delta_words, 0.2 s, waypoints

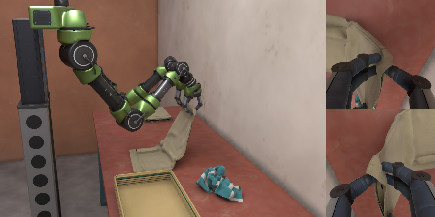R 146 489 1631, 0 100 5, -98 1 -18, 0, tips 0 -6 142, 12 8 144, -12 9 145. L 114 488 1769, 3 100 -5, 93 -1 36, 0, tips 0 6 142, 12 -8 145, -12 -8 145. Base. Camera 1539, 0 28 96, 100 0 0

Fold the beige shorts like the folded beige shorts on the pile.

R left 9 up 27 near 2 tipright 1t500515493i500488495m500487494 L left 9 up 27 near 2 tipaway 0 open 1t500486493i500513494m500514494 B500500500
